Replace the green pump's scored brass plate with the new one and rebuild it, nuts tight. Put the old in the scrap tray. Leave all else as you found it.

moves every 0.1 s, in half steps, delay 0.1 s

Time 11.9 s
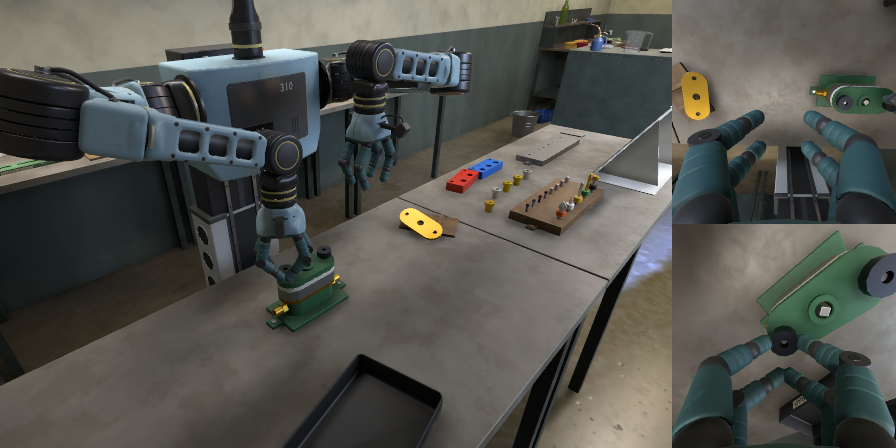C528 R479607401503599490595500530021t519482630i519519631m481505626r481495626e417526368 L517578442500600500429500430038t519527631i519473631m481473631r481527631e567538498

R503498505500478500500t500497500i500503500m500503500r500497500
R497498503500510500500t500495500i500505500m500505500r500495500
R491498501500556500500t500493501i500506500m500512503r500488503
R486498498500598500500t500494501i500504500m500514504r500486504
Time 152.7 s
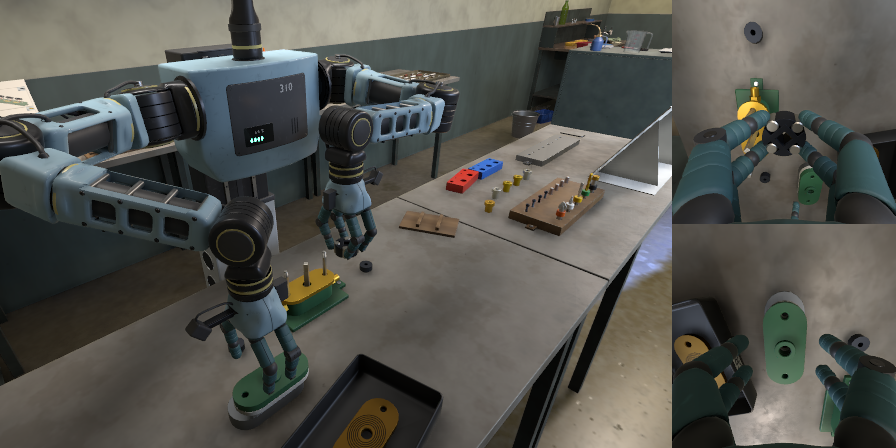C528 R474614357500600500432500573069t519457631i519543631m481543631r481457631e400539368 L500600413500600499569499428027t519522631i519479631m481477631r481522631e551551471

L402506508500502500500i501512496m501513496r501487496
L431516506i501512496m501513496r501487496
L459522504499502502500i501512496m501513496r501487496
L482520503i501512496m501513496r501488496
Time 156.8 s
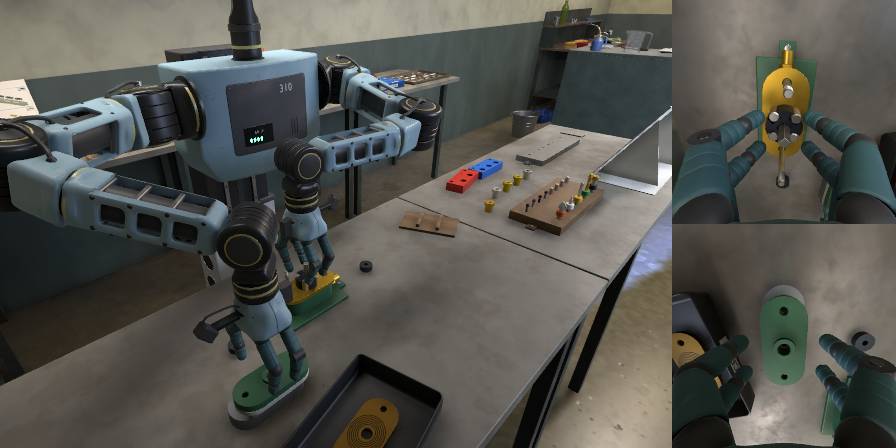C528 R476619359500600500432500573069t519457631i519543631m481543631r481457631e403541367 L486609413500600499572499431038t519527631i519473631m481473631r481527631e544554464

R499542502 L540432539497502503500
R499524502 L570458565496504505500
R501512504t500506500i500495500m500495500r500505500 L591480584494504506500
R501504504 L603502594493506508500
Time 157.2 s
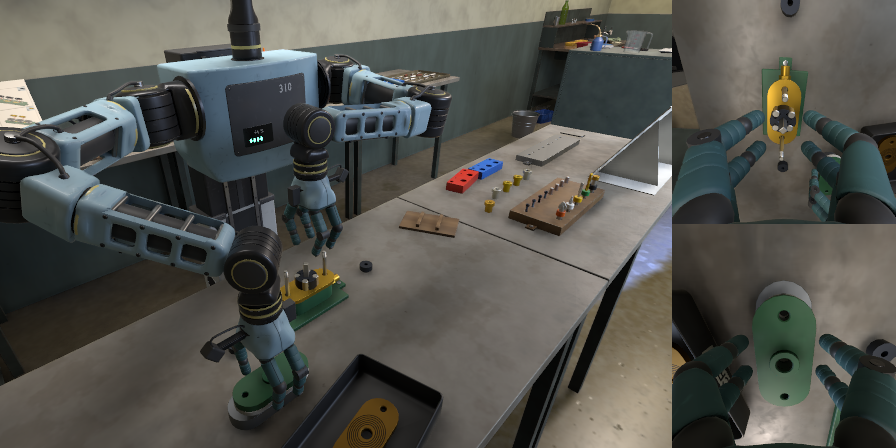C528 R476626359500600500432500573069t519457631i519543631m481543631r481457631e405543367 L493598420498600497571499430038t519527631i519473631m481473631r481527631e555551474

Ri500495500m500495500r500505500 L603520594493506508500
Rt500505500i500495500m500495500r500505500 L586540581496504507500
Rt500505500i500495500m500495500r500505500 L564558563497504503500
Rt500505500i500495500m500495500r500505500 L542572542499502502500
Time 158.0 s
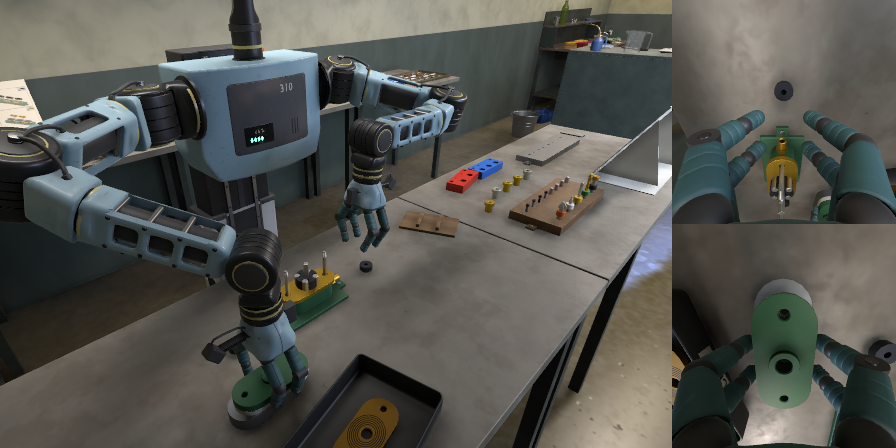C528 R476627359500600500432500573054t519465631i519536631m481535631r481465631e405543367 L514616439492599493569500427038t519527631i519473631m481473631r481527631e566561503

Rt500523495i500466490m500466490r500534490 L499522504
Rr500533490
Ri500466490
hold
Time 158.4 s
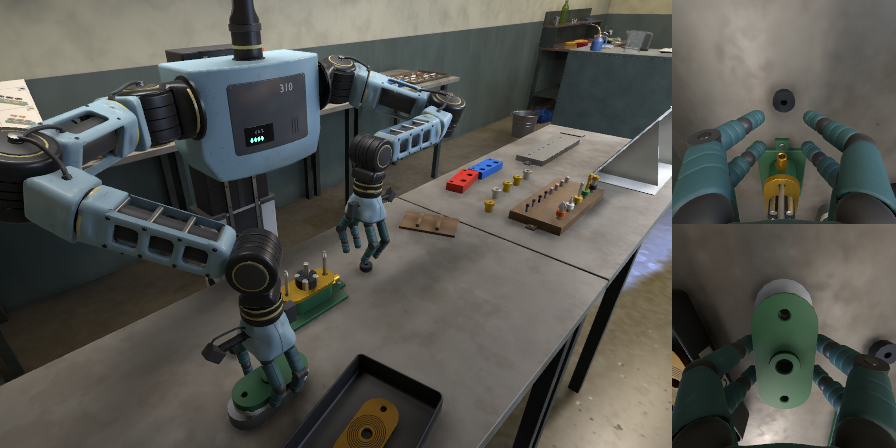C528 R476627359500600500432500573051t519467631i519535631m481534631r481467631e405543367 L514620439492599493569500427038t519527631i519473631m481473631r481527631e566562503

Rt500521494
R498496499
R495494496
R492494493
R490496493
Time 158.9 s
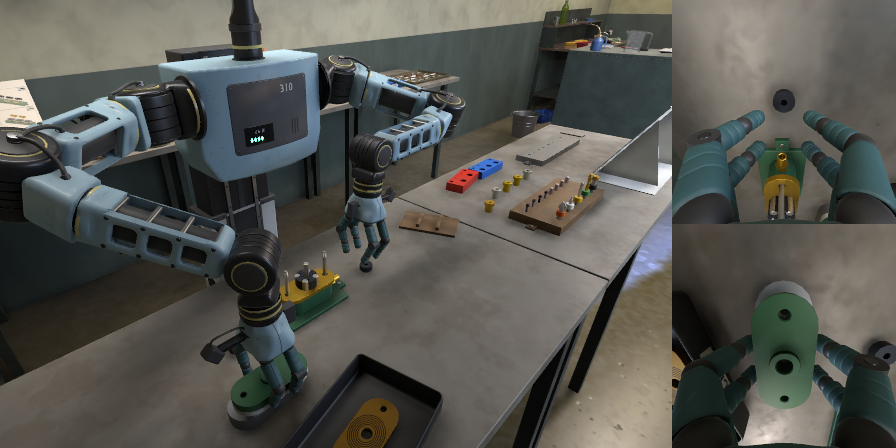C528 R475626358500600500432500573051t519467630i519535631m481534631r481467631e404543367 L514620439492599493569500427038t519527631i519473631m481473631r481527631e566562503

R492500493
R493502496t500516497i500474494m500474494r500525494
Rt500505499i500491499m500491499r500509499
Rt500499500i500501500m500501500r500499500
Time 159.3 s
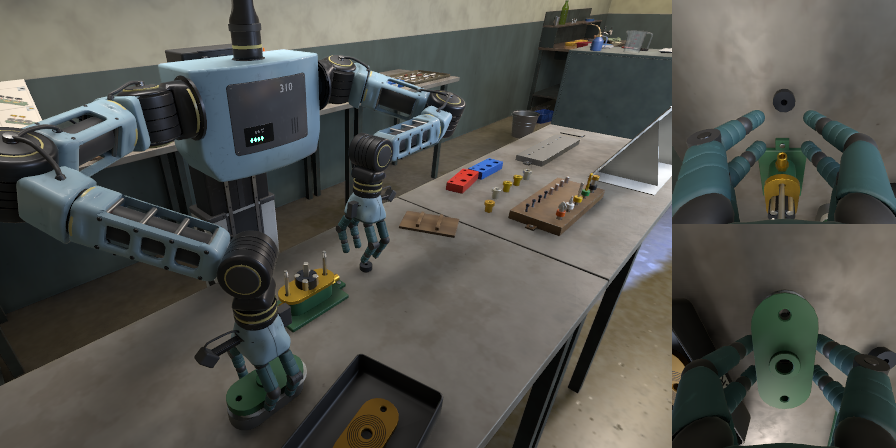C528 R474627357500600500432501573052t519467630i519535631m481535631r481466631e403543367 L514620439492599493569500427038t519527631i519473631m481473631r481527631e566562503

Rt500497500i500503500m500503500r500497500
Rt500495500i500505500m500505500r500495500
Rt500494500i500505500m500505500r500494500
hold
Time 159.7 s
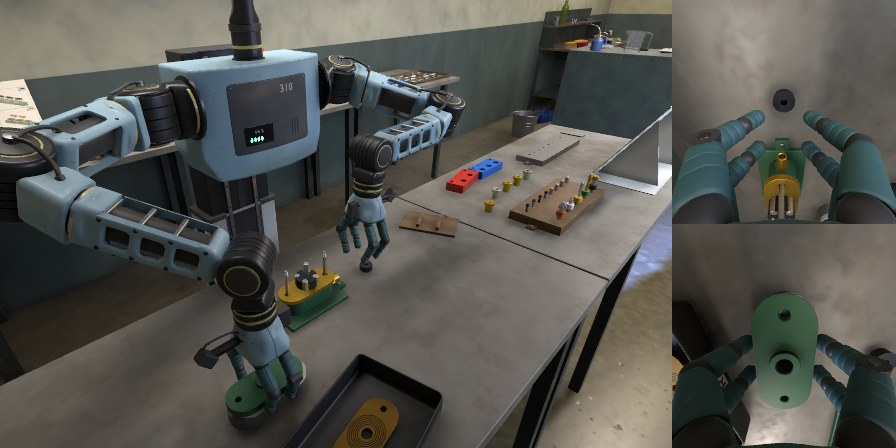C528 R474627357500600500432500573061t519462630i519539631m481539631r481462631e403544367 L514620439492599493569500427038t519527631i519473631m481473631r481527631e566562503

Rt500498501i500501500m500501500r500498500
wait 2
R498494501500502500500
R498490501t500505500i500495500m500495500r500505500
R498490501
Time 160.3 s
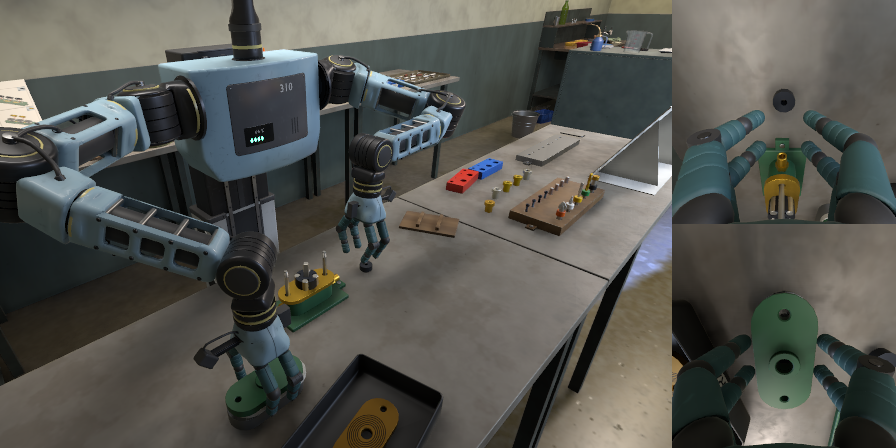C528 R474626357500600500432500573065t519460631i519541631m481540631r481460631e403543367 L514620439492599493569500427038t519527631i519473631m481473631r481527631e566562503

Rt500505500i500495500m500495500r500505500
Rt500505500i500495500m500495500r500505500
Rt500500499i500495500m500495500r500505500
Rt500503500i500496500m500496500r500504500
Rt500509498i500486498m500486498r500513498
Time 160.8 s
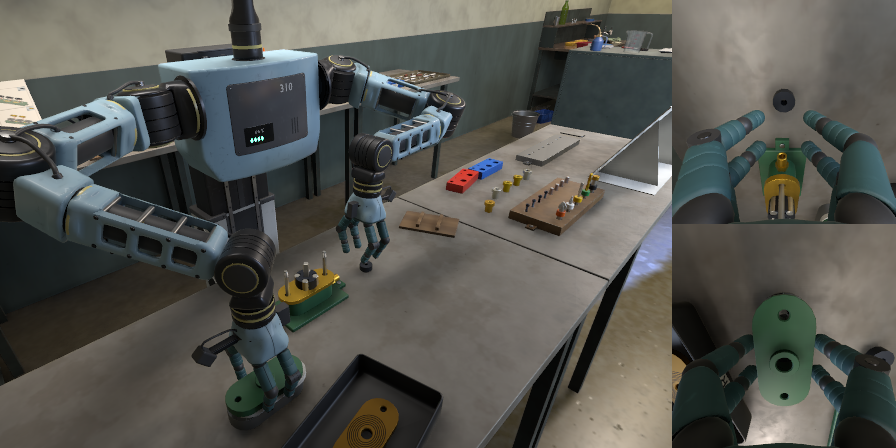C528 R473626357500600500432500574054t519465631i519535631m481535631r481465631e402543367 L514620439492599493569500427038t519527631i519473631m481473631r481527631e566562503

Rt500516497i500477495m500477495r500523495
Rt500518496i500474493m500474493r500527493
Ri500474494
Rt500516497r500525494
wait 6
R503494505
R504492507
R506494508
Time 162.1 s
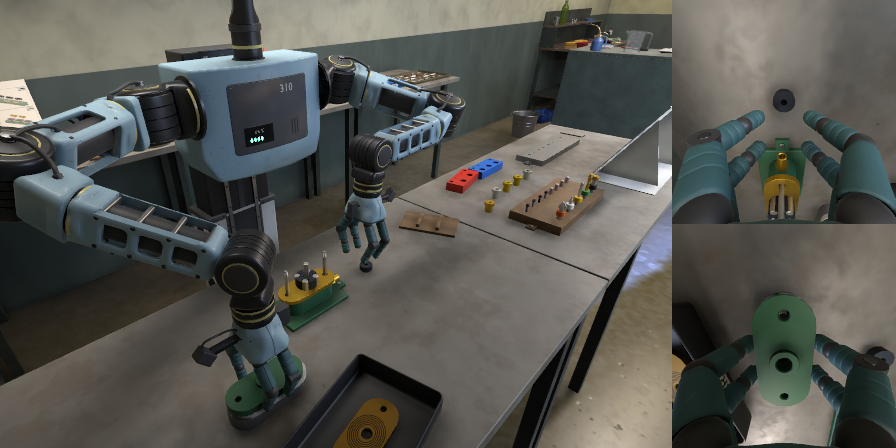C528 R474626357500600500432500574052t519466631i519534631m481534631r481466631e402543367 L514620439492599493569500427038t519527631i519473631m481473631r481527631e566562503

R506498508t500512498i500481496m500481496r500519496
Rt500504499i500493499m500493499r500507499
Rt500499500i500501500m500501500r500499500
Rt500497500i500503500m500503500r500497500
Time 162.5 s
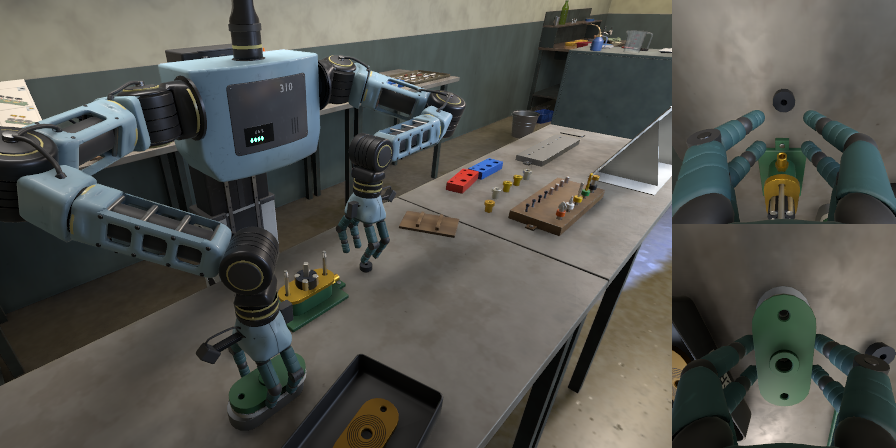C528 R475626358500600500432500574055t519465630i519536631m481536631r481465631e403543367 L514620439492599493569500427038t519527631i519473631m481473631r481527631e566562503

Rt500495500i500505500m500505500r500495500
Rt500495500i500505500m500505500r500495500
Ri500503500m500503500
R499500502r500498500
R499502502
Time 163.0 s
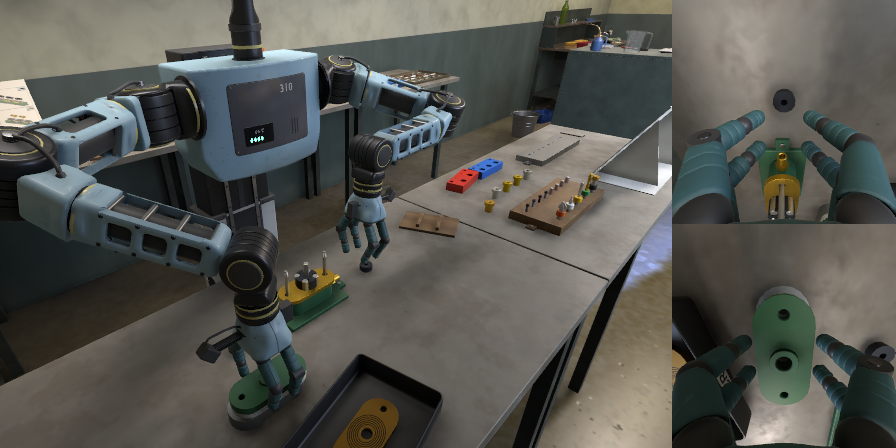C528 R475625358500600500432500574064t519460631i519540631m481540631r481460631e403543367 L514620439492599493569500427038t519527631i519473631m481473631r481527631e566562503

R499508502
R499514504e511500497
R499514504
hold
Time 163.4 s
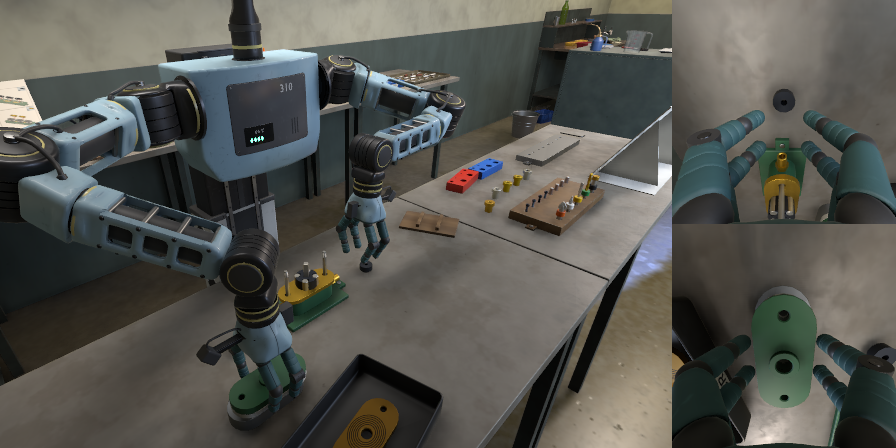C528 R475627358500600500432500574065t519460631i519540631m481540631r481460631e404543367 L514620439492599493569500427038t519527631i519473631m481473631r481527631e566562503

R499502502
hold
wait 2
Rt500506500i500495500m500495500r500505500
hold
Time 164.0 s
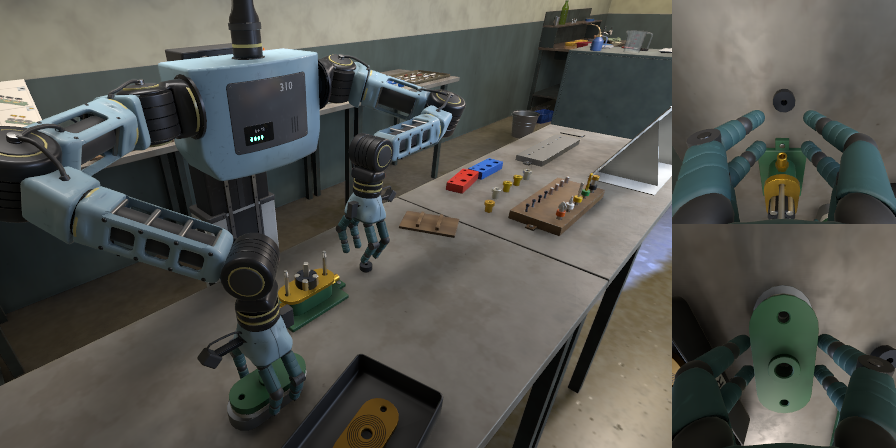C528 R475628358500600500432500574064t519460631i519540631m481540631r481460631e404543367 L514620439492599493569500427038t519527631i519473631m481473631r481527631e566562503

Ri500495500m500495500r500505500
Rt500501500i500495500m500495500r500505500
Ri500495500m500495500r500505500
Rt500504500i500495500m500495500r500505500
Rt500511499i500485498m500485498r500515498
R499498502t500517497i500476494m500476494r500525494
Rt500517497i500474494m500474494r500526494
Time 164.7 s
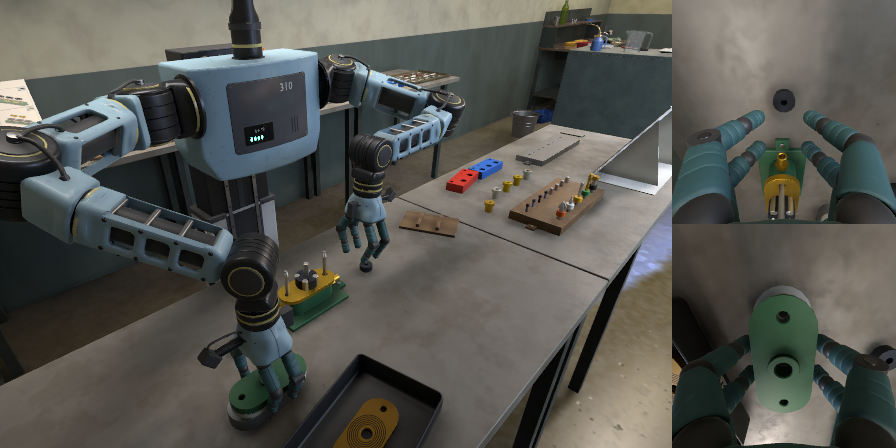C528 R475628358500600500432500574052t519466631i519534631m481534631r481466631e404543367 L514620439492599493569500427038t519527631i519473631m481473631r481527631e566562503

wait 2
R498496501
R494494498
R493496496
R493498496t500512498i500481496m500481496r500519496
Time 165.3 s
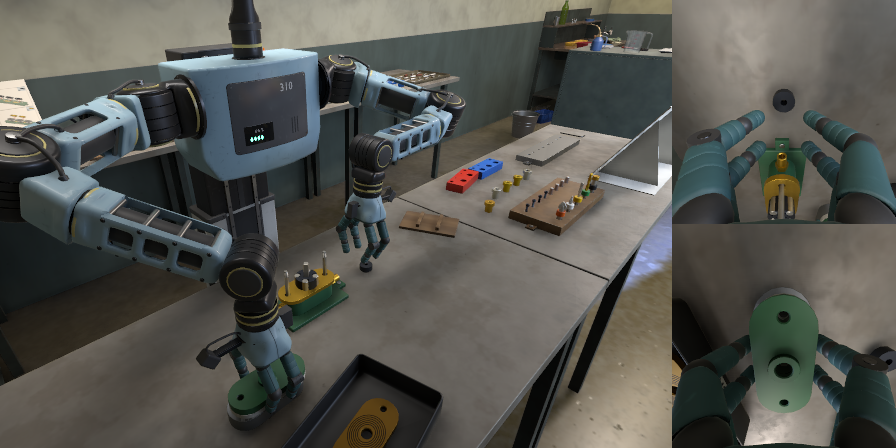C528 R474628357500600500432500574052t519466631i519534631m481534631r481466631e403543367 L514620439492599493569500427038t519527631i519473631m481473631r481527631e566562503

Rt500504499i500493499m500493499r500507499
Rt500499500i500501500m500501500r500499500
Rt500497500i500503500m500503500r500497500
Rt500495500i500505500m500505500r500495500
R499498502t500495500i500505500m500505500r500495500
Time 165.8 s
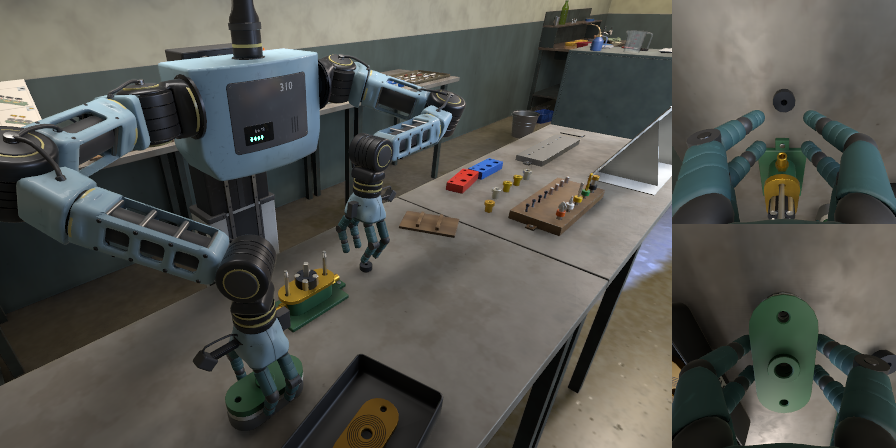C528 R473628357500600500432500574057t519463631i519536631m481536631r481463631e403543367 L514620439492599493569500427038t519527631i519473631m481473631r481527631e566562503

hold
Rt500499501i500502500m500502500r500498500
hold
R499504502
R499510502
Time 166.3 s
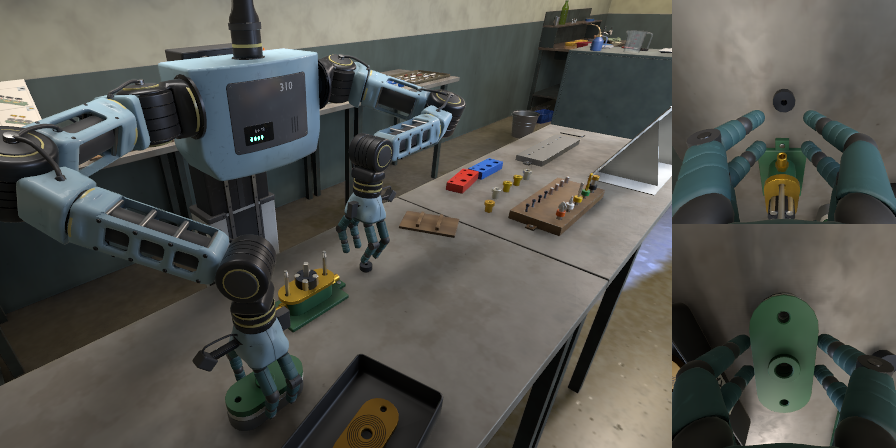C528 R473628357500600500432500574065t519460631i519540631m481540631r481459631e403543367 L514620439492599493569500427038t519527631i519473631m481473631r481527631e566562503

hold
hold
hold
hold
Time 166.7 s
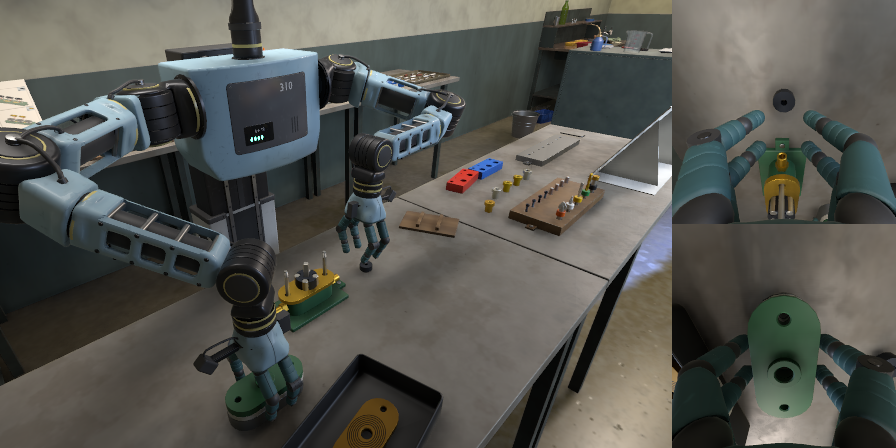C528 R473629357500600500432500574064t519460631i519540631m481540631r481459631e404544367 L514620439492599493569500427038t519527631i519473631m481473631r481527631e566562503

Rt500504500i500495500m500495500r500505500
R499500502
Rt500504500i500495500m500495500r500505500
Rt500505500i500495500m500495500r500505500
Rt500505500i500495500m500495500r500505500
Rt500501500i500498500m500498500r500502500
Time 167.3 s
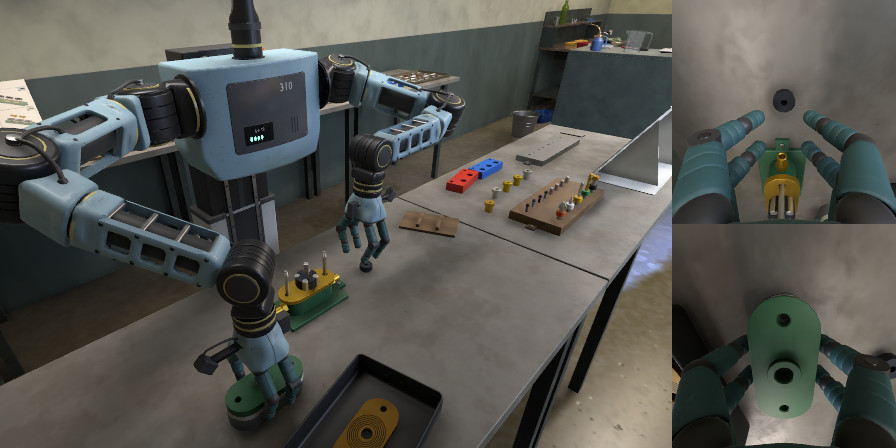C528 R473629356500600500432500574055t519464632i519536631m481536631r481464631e404544367 L514620439492599493569500427038t519527631i519473631m481473631r481527631e566562503

Rt500512498i500482497m500481497r500519497
Rt500523494i500465489m500464489r500535489
Rt500531489i500454480m500454480r500546480
hold
Rt500529490i500456481r500544481
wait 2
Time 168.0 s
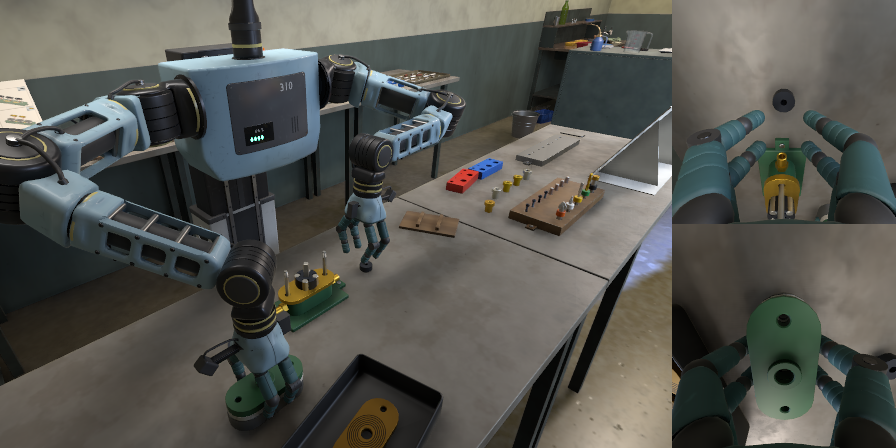C528 R473630356500600500432500573051t519467630i519534631m481534631r481467631e404544367 L514620439492599493569500427038t519527631i519473631m481473631r481527631e566562503

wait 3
R499492504
R499488504
R499476504
R501464504
R502450507
R501440511
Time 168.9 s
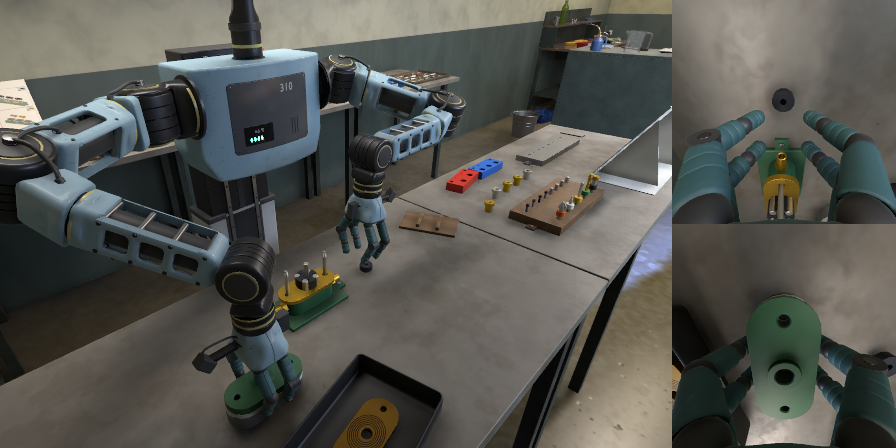C528 R473627357500600500432500573051t519467630i519534631m481534631r481467631e402543367 L514620439492599493569500427038t519527631i519473631m481473631r481527631e566562503

R504424516
R505418525
R508416534
R509420545
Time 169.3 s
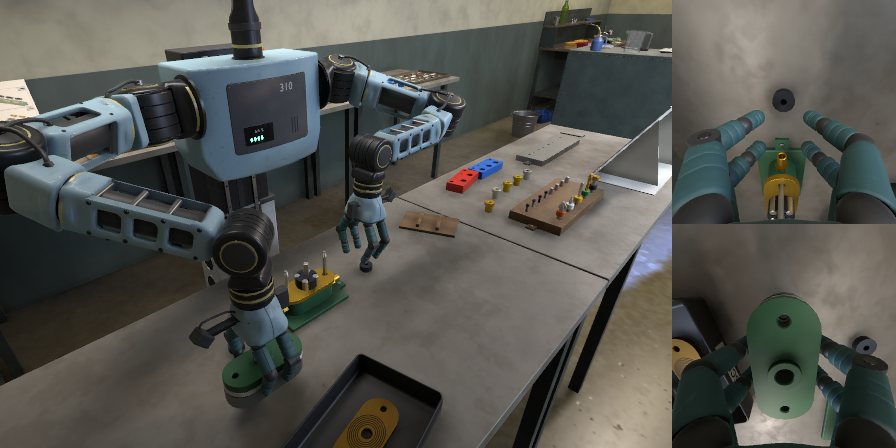C528 R474615359500600500432500574051t519467630i519534631m481534631r481467631e400540368 L514620439492599493569500427038t519527631i519473631m481473631r481527631e566562504

R512426556e508474500
R516432565
R518442577
R519452583
